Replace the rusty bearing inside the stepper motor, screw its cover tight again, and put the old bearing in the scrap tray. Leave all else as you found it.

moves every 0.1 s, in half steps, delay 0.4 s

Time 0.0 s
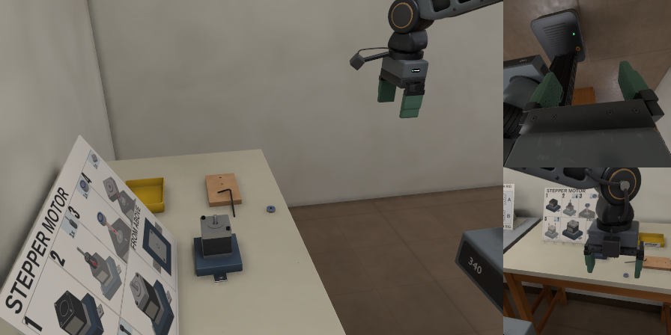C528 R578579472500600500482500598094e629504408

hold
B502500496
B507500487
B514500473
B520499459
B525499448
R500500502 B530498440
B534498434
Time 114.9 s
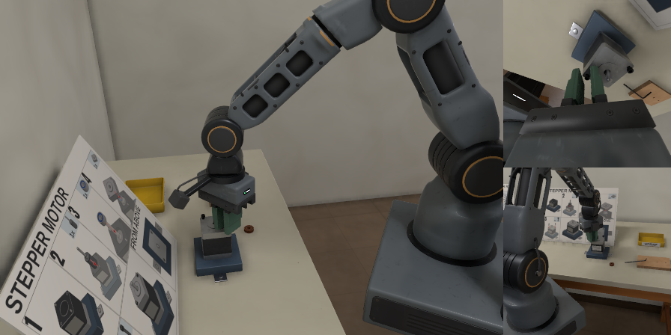C528 R486618414500600500409500542014e552514413

R500500500500382502500
R500500500500382502500
R500498500500392500486
R500498500500436500500
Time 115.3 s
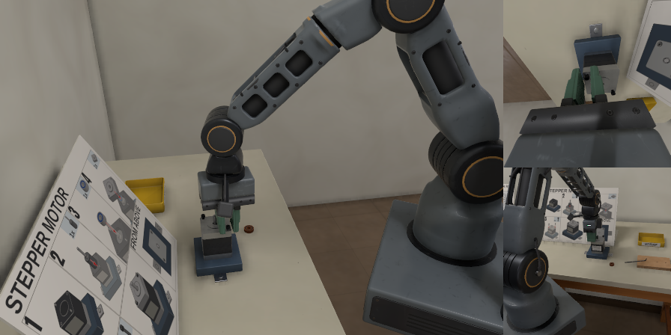C528 R486618414500600499411500455014e552514413

R500500500500488500500
R500500500500548500500
R500500500500596500500
R500500500500614500500
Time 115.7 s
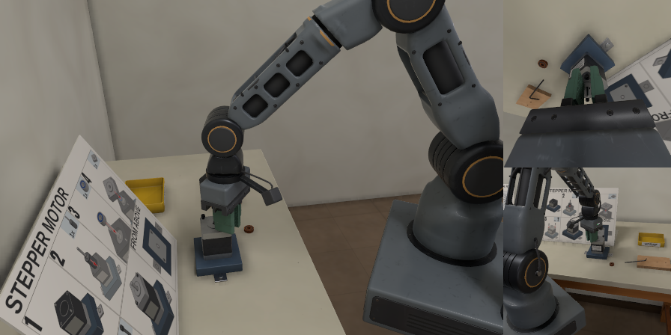C528 R486618414500600500472500404014e552514413

R500500500500616500500
R500502500500616500500
R500502500500616500500
R500502498500616500500
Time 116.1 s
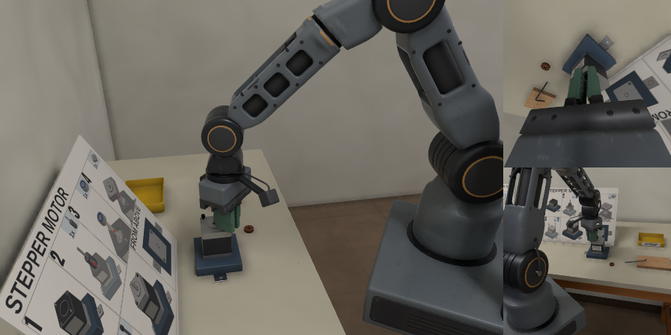C528 R486618414500600500433500426007e553514413

R500500498500616500500
R500502498500616500500
R498502498500616500500
R498502500498618500500
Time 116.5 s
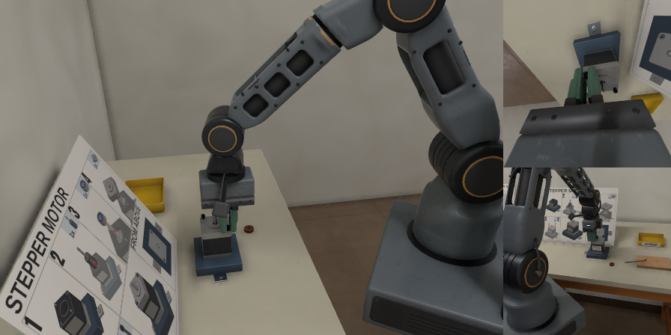C528 R486618414500600500401500517007e553514413

R498500500498616500500
R498502500500616500500
R498502500500616500500
R498502500500616500500
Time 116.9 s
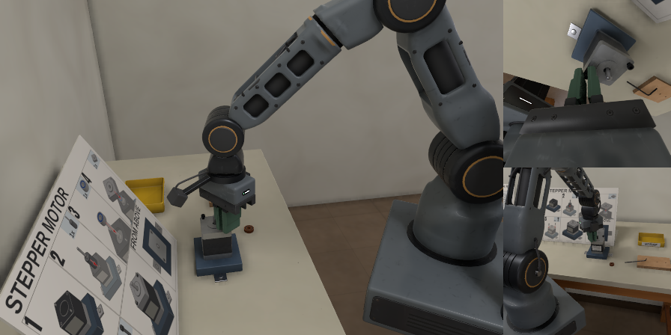C528 R486618414500600500442499582007e553514413

R498502500500616500500
R498502500500616500500
R498502500500616500500
R498502500500616500500
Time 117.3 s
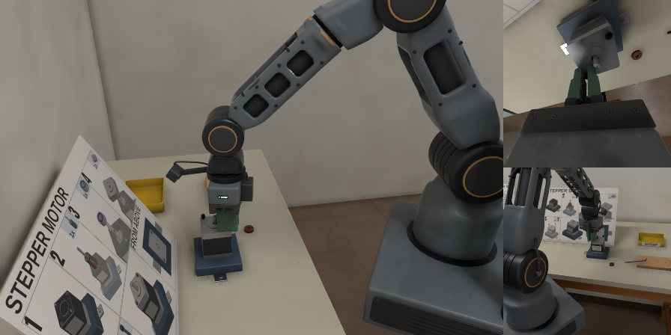C528 R486618414500600500527500596007e553514413

R498502500500618500500
R498502500500618500500
R500502500500616500500
R500502500500616500500
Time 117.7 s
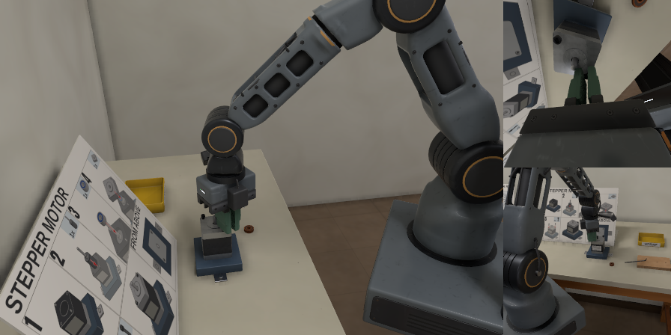C528 R486618414500600500592500539007e552514413

R500502500500616500500
R500502500500616500500
R500502500500608500510
R500502500500568500507
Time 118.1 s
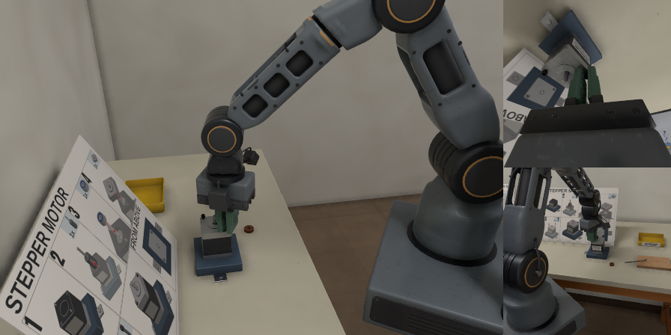C528 R486618414500600500588500452007e552514413

R500500500500526498500
hold
R500502500
hold
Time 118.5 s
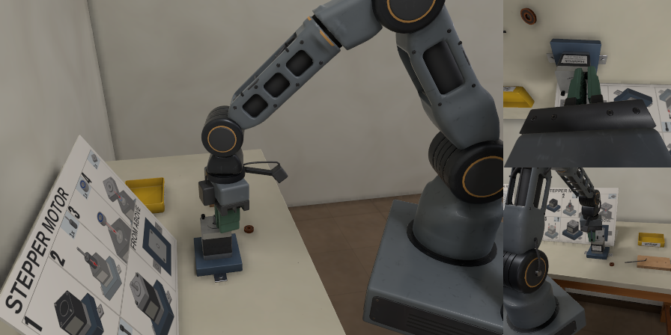C528 R486618414500600500522500402007e552514413

hold
hold
hold
R500500500500450502500
